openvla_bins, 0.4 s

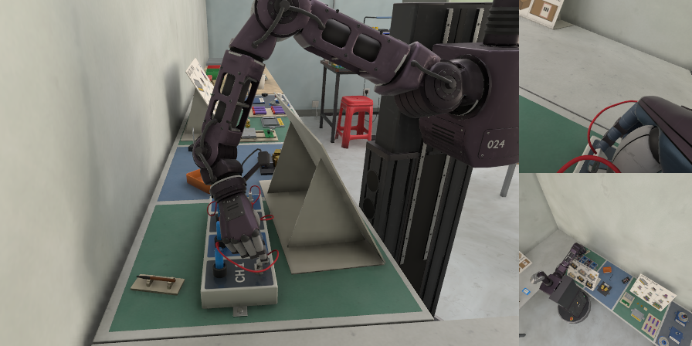R 8 143 629, 39 83 41, 7 41 -91, 2, tips 13 28 104, 13 49 105, 6 37 54, -9 36 48, -18 34 44. Base. Camera 460, 0 -91 -41

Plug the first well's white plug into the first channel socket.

130 133 131 126 132 132 0 128 126 129 128 130 128 128 128 129 128 127 129 128 128 130 128 128 128
